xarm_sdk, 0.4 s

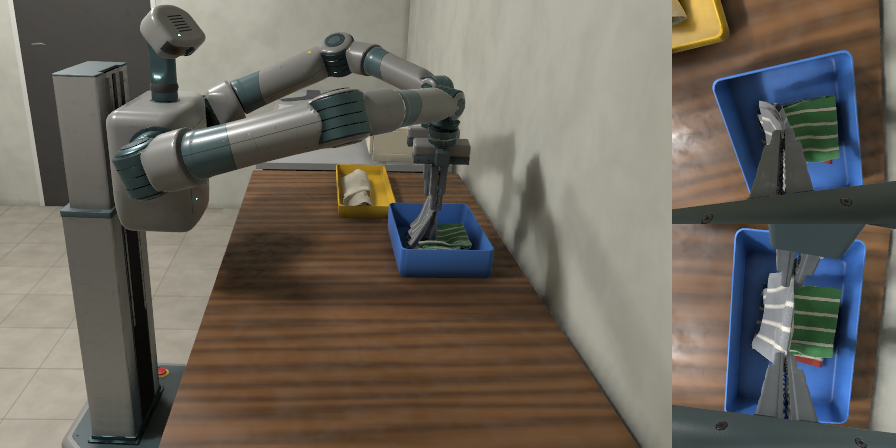R 712 -21 146, 1 16 -99, 100 -2 1, 3. L 709 92 142, 1 -9 -100, 100 -2 1, 4. Base. Camera 494 -1491 676, -2 93 -37, 100 3 2
right.set_servo_cartesian([711.7, -20.6, 146.1, 179.4, -9.1, 89.0])
right.set_gripper_position(20)
left.set_servo_cartesian([708.9, 91.7, 142.5, 179.5, 5.1, 88.7])
left.set_gripper_position(27)
base.move(0.0, 0.0, 0.0)

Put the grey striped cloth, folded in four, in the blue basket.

right.set_servo_cartesian([719.8, -20.3, 139.0, 179.3, -9.1, 89.0])
right.set_gripper_position(8)
left.set_servo_cartesian([717.0, 91.5, 136.6, 179.4, 5.1, 88.7])
left.set_gripper_position(0)
base.move(-0.2, -0.2, 0.0)
